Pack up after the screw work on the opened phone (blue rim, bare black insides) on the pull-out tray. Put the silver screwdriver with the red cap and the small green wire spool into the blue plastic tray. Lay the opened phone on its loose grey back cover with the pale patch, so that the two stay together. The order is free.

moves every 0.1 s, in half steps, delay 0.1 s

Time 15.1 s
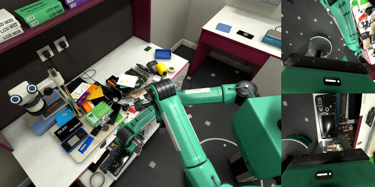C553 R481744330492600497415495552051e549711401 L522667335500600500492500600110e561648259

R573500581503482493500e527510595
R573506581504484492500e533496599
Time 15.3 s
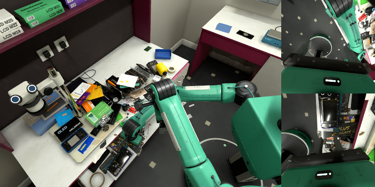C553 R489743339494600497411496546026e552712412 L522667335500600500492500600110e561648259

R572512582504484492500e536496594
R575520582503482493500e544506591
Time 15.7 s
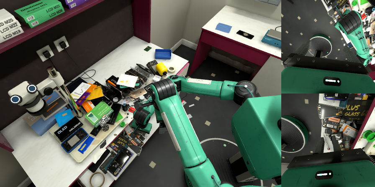C553 R505747358498600499406498534026e562713433 L522667335500600500492500600110e561648259

R548540550502492496500
R529536529
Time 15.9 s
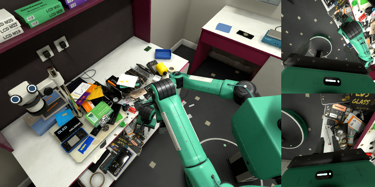C553 R511751364499600500405499530026e566715439 L522667335500600500492500600110e561648258

R512526511
R504514499
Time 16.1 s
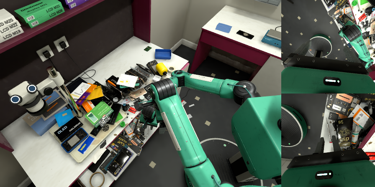C553 R513755367500600500404500530026e568716441 L522667335500600500492500600110e561648258

hold
hold
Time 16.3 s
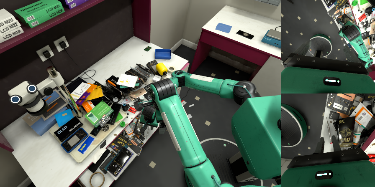C553 R513756367500600500404500530026e568716440 L522667335500600500492500600110e561648258

hold
hold
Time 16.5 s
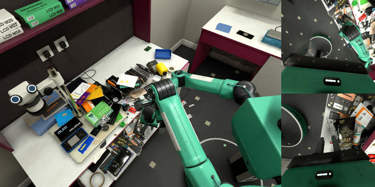C553 R513756367500600500404500530026e568716440 L522667335500600500492500600110e561648258

hold
R501496497
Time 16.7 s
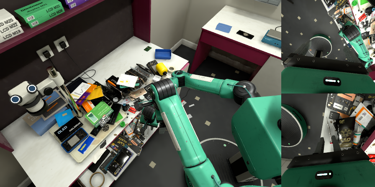C553 R513756367500600500404500530026e568716440 L522667335500600500492500600110e561648259

hold
hold
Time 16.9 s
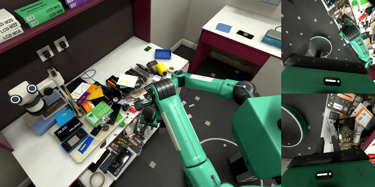C553 R513756367500600500404500530026e568716440 L522667335500600500492500600110e561648258

hold
R500506500500498500500
R500518500
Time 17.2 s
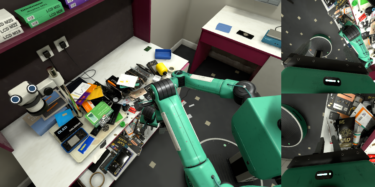C553 R513756367500600500404500529026e568716440 L522667335500600500492500600110e561648258

R500532500
R500542500500498500500
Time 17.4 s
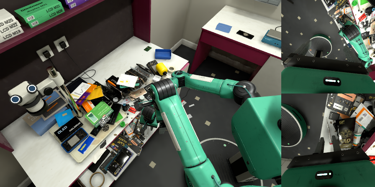C553 R513759367500600500404500529026e568718440 L522667335500600500492500600110e561648258

R502544499
R501538497
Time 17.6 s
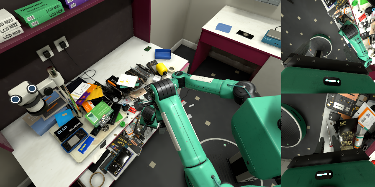C553 R513764367500600500404500528026e569720440 L522667335500600500492500600110e561648258

R501528497
R500518500
